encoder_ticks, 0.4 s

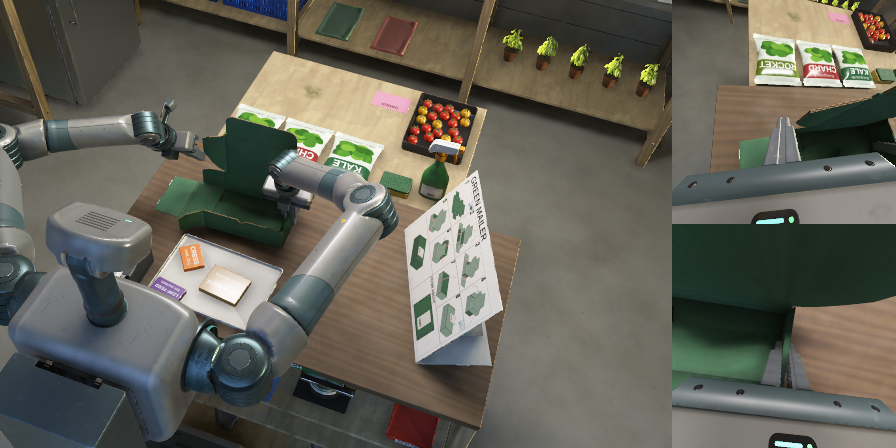R joints 97 19 -119 85 89 -60 65, 705 -95 36, 18 1 -98, 3 -100 0, 9. L joints 84 44 -92 97 63 -53 68, 765 203 114, 54 -24 -80, 2 -95 30, 0. Torso joints 721. Base. Camera -430 -503 1529, 61 15 -78, 32 -95 7
3152,2265,697,3012,3066,1370,2784,9,3003,2551,1000,3157,2768,1440,2822,0,721,0,0,2048

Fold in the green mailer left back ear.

3136,2258,700,2983,3089,1362,2752,0,2983,2527,996,3112,2767,1465,2801,0,720,0,0,2048
